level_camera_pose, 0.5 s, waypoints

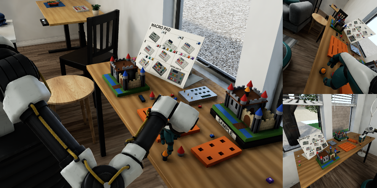R 95 651 752, 0 100 -1, -16 1 99, 40, tips 15 19 124, 24 74 125, 6 74 125, -10 40 66, -22 39 59. Base. Camera 728, 0 50 87, 100 0 0
R524663438500600499484501599040t500500500i500500500m500500500r500500500l500500500 B500500500

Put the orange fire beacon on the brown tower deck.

R522663441499600500483500599040l500500499
